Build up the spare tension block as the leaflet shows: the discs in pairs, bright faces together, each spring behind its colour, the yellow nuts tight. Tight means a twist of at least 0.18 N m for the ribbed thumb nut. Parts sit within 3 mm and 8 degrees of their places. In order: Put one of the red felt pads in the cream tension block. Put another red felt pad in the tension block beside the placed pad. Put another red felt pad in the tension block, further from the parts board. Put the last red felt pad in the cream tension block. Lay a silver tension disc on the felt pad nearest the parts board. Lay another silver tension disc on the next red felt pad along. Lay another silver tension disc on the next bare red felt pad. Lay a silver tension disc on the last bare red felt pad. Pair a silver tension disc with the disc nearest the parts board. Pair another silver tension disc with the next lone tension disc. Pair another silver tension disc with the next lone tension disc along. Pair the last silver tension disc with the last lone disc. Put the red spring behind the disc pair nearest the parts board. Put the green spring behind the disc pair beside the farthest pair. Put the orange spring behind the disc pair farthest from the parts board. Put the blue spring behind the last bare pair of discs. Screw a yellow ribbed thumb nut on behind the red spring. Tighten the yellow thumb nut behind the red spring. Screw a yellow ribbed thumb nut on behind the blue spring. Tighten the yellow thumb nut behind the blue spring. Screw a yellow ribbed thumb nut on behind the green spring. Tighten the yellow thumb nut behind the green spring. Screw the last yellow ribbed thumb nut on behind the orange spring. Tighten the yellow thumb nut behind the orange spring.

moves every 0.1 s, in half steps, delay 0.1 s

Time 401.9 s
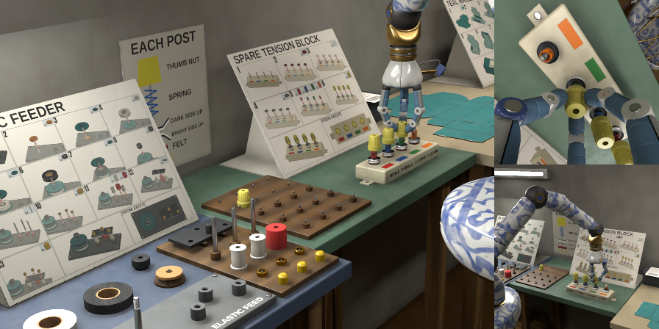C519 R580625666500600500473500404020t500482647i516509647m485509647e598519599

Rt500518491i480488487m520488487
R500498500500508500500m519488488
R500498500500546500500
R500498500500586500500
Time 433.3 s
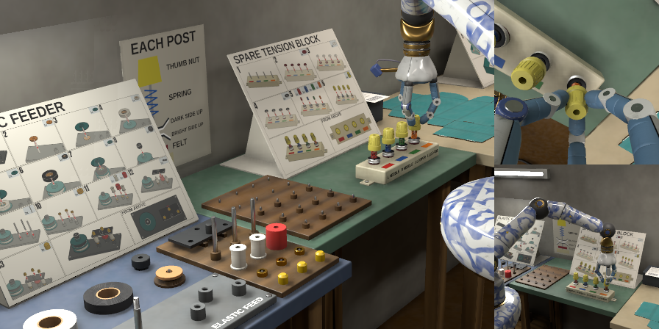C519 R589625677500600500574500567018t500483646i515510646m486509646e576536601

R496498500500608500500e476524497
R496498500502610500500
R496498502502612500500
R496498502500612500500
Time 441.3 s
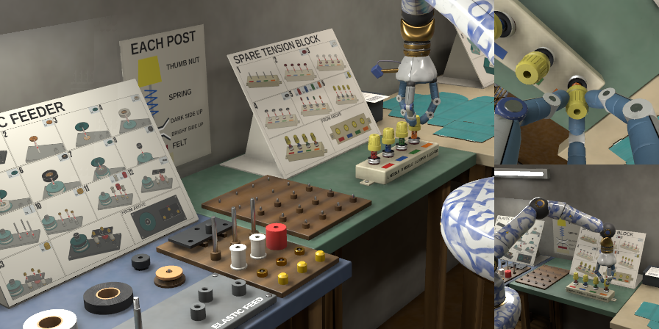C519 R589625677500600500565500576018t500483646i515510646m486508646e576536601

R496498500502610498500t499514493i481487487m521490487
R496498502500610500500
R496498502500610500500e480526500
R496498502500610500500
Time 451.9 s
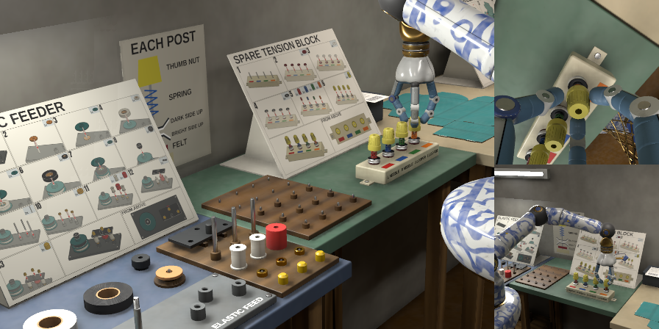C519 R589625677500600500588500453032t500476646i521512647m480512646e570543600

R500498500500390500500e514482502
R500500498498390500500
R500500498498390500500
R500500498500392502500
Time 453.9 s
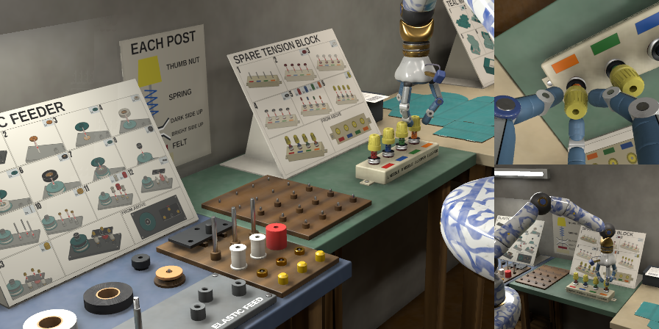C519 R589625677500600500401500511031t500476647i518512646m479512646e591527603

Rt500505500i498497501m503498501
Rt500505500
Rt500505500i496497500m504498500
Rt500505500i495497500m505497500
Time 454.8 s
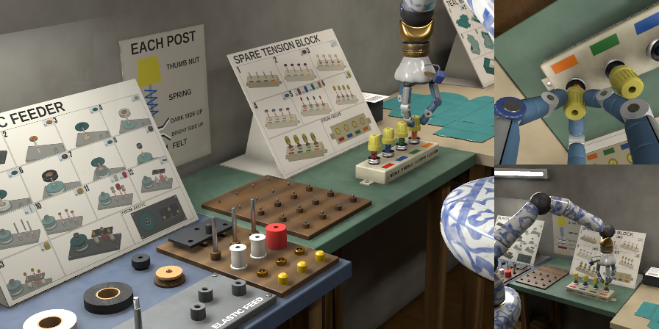C519 R589625677500600500401500511019t500482646i514508646m484509647e591527603

R500498500500508500500t500512495i487492493m513491493
R500498500500542500500i487492492
R500498500500580500500e476510495
R500498500500598500500i486491492m514490492
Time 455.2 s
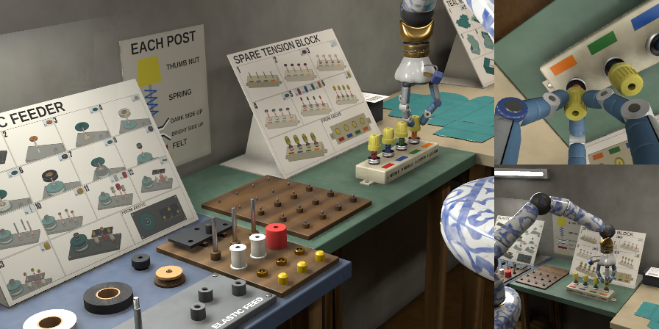C519 R589625677500600500405500533018t500483646i514508646m485510646e588529603

R500498500502600500500t500514494i484490490m516489490
R500498498502600500500t500515493i482489489m518487489
R500498498500598500500t500516492i481488488m519487488
R500498498500602500500e472518497
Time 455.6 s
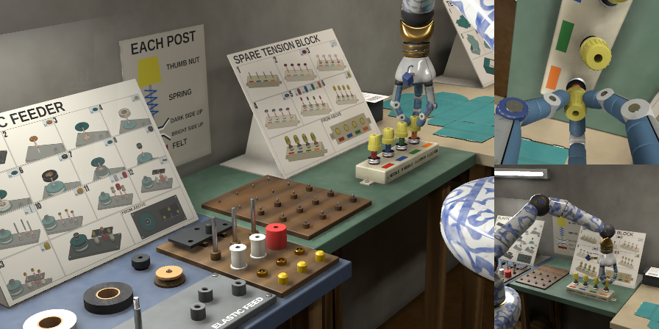C519 R589625677500600500453499589018t500483646i513508646m485510646e583531602

R500498498500602498500m518486488
R500498498500602498500
R500498498500600500500
R500498498500600500500
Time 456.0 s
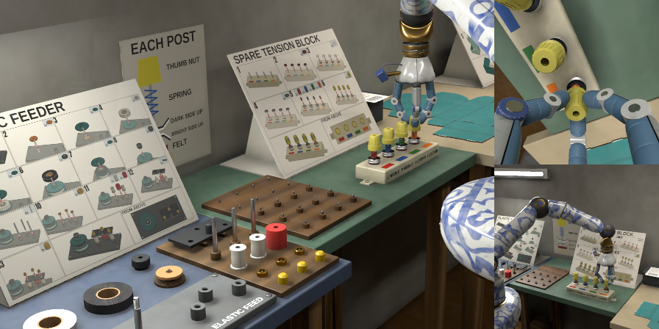C519 R589625677500600500519500598018t500483646i513508646m485511646e579534601

R500498498500600500500
R500498496500602500500e474520495
R498498496500600498500m517484488
R498498498500600498500
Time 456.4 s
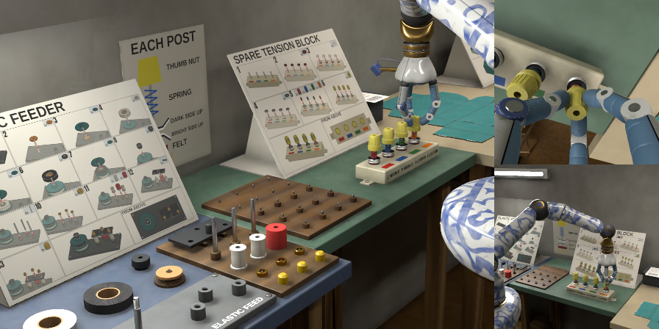C519 R589625677500600500586500550018t500483646i515507647m487512646e573539600

R498498500502600500500i478491487m514482489
R498498500500602500500
R498498498500602500500t500513494i478495488m511482490
R500498498500602500500t500514493i475497487m513480488e482522496
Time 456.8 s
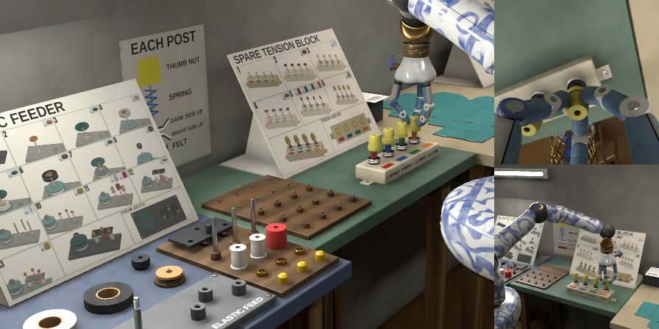C519 R589625677500600500597500477017t500484646i516502646m488513646e570542600

R500498498500592500500i474500487m511477488
R498498498500558498500i473502487m510477489
Rt501514493i473503488m509476489
R498498498500504500500
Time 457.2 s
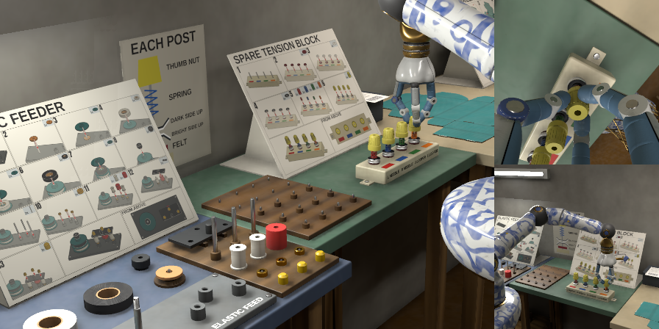C519 R589626677500600500572500430017t500484646i517501646m489513645e568545600

Rt501514493i472505487m509474488
Rt501510495i478501490m509482491
R500496498t500504499i493500498m503494498
R500494498t500499500i501500500m499500500
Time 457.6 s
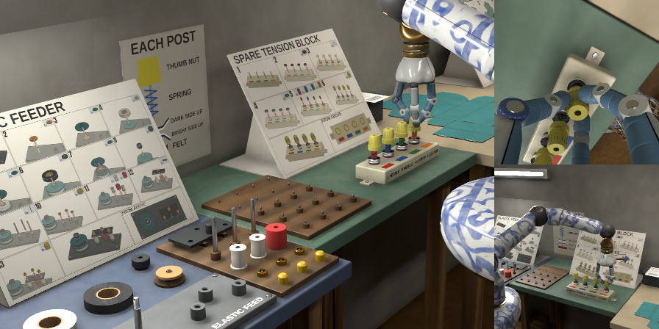C519 R589626677500600500571500430017t500484646i517501646m489513645e568545600

R500490498t500499500i501501500m499500500
R500484498t500498500i501502500m498500500
R500476498t500498499i500502499m498501499
R500468500t500494499i504506499m494502500
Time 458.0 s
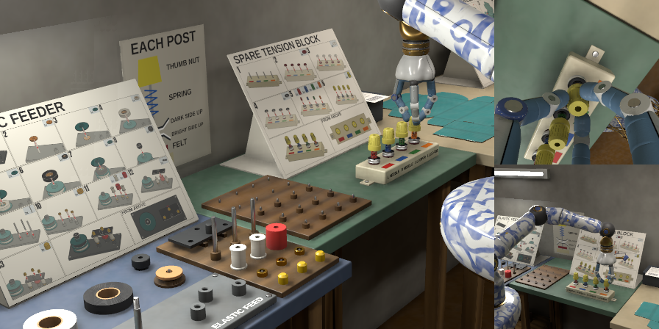C519 R589623677500600500571500430023t500482646i520501647m487514646e568544599

R500458500t500489500i509510500m488503501
R500448498t500484501i512514501m483504502
R501440488t500482501i514514501m481506501
R507434477t500481500i514513500m481508500e499468476
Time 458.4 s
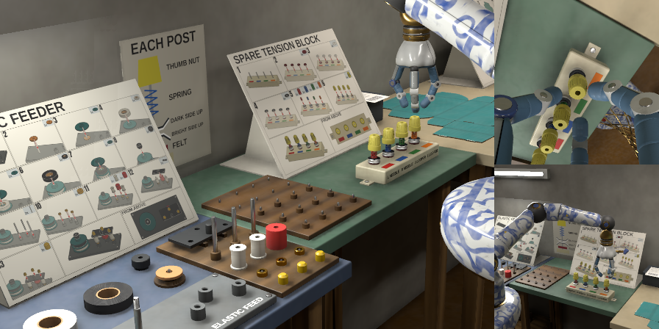C519 R589613676500600500571500430046t500469646i529512647m475517647e570538597

R509438457t500486500i512509500m486506500
R513446441t500491500i508506500
R515458437
R515468439
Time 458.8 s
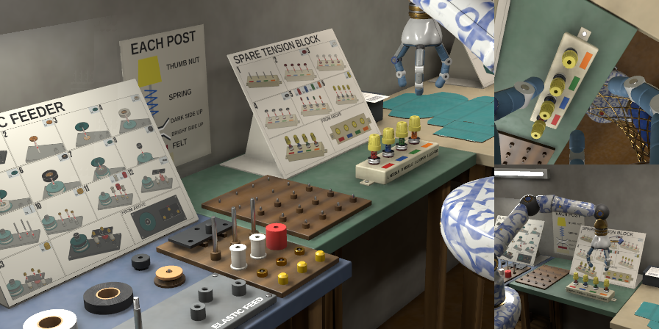C519 R591600666500600501571501430079t500452647i541523647m459524647e568529586

R512478451
R508482461
R507488475
R504492484
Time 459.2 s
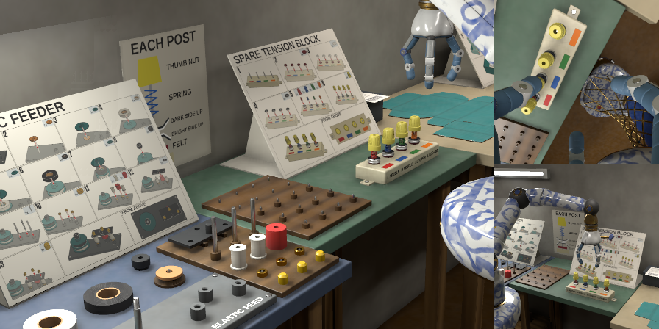C519 R594596656500600501571501430081t500451647i542524647m458524647e568523579

R501496492
hold
hold
hold
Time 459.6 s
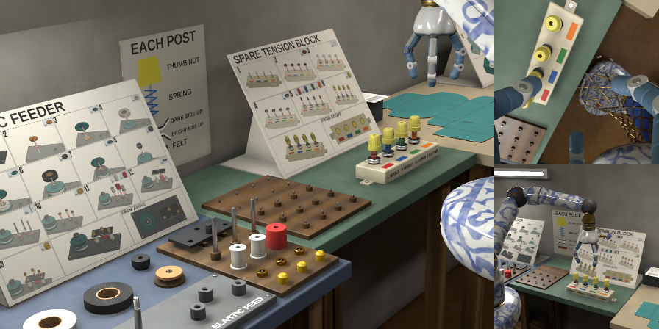C519 R594595655500600500571500430081t500451647i542524647m458524647e568523578

hold
hold
hold
hold
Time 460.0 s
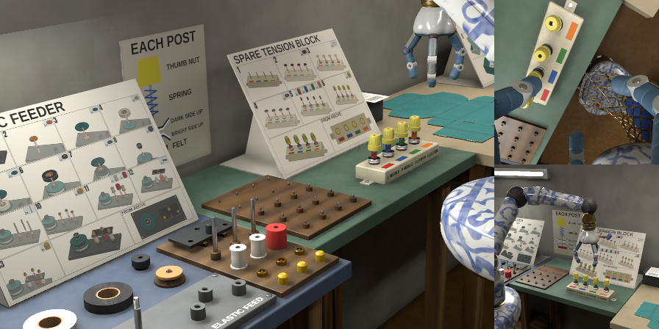C519 R594595655500600500571500430081t500451647i542524647m458524647e568523578

hold
hold
hold
hold
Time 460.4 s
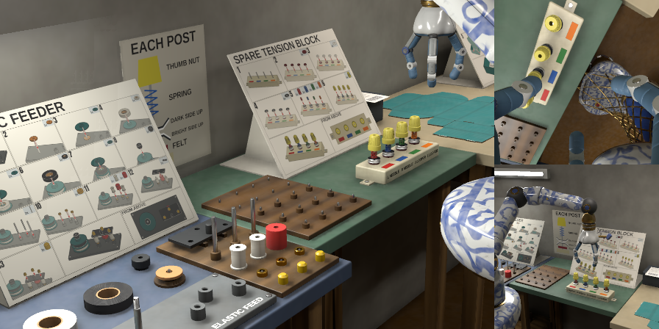C519 R594595655500600500571500430081t500451647i542524647m458524647e568523578

done
